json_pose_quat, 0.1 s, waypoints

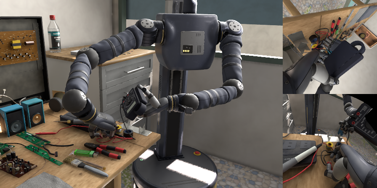R 423 -467 724, -29 -6 -96, -21 98 0, 11, tips 18 29 106, 17 65 108, 6 43 74, -10 40 66, -21 39 60. L 419 -352 874, -12 -79 60, 2 60 80, 77, tips 17 -3 126, 21 -96 126, 4 -94 125, -13 -89 121, -27 -91 109. Camera 1251 -515 1170, -92 22 -32, 22 98 2
{"right": {"position": [0.423, -0.467, 0.724], "rotation": [0.148, 0.105, -0.983, 0.015], "gripper": 0.011, "thumb": [0.018, 0.029, 0.106], "index": [0.017, 0.065, 0.108], "middle": [0.006, 0.043, 0.074], "ring": [-0.010, 0.040, 0.066], "little": [-0.021, 0.039, 0.060]}, "left": {"position": [0.419, -0.352, 0.874], "rotation": [0.893, 0.446, -0.049, -0.036], "gripper": 0.077, "thumb": [0.017, -0.003, 0.126], "index": [0.021, -0.096, 0.126], "middle": [0.004, -0.094, 0.125], "ring": [-0.013, -0.089, 0.121], "little": [-0.027, -0.091, 0.109]}}

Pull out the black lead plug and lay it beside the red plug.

{"right": {"gripper": 0.012, "thumb": [0.018, 0.029, 0.107], "index": [0.018, 0.065, 0.107], "middle": [0.006, 0.044, 0.074], "ring": [-0.010, 0.041, 0.066], "little": [-0.021, 0.039, 0.059]}, "left": {"position": [0.418, -0.352, 0.875], "rotation": [0.891, 0.449, -0.051, -0.036], "gripper": 0.063, "thumb": [0.018, -0.057, 0.116], "index": [0.021, -0.068, 0.127], "middle": [0.004, -0.071, 0.122]}}
